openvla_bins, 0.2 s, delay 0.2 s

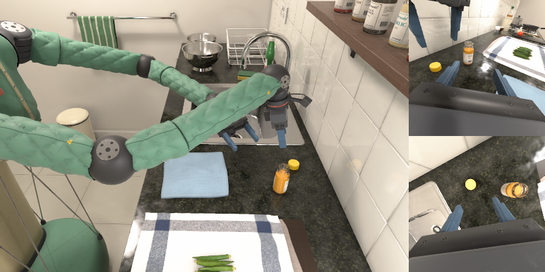R 258 4 936, 26 81 52, -22 57 -79, 68. L 139 22 969, 46 69 -56, -89 35 -31, 76. Camera 1603, -1 -81 -59

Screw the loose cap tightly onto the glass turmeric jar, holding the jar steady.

141 143 142 128 125 126 158 137 132 127 122 120 127 176
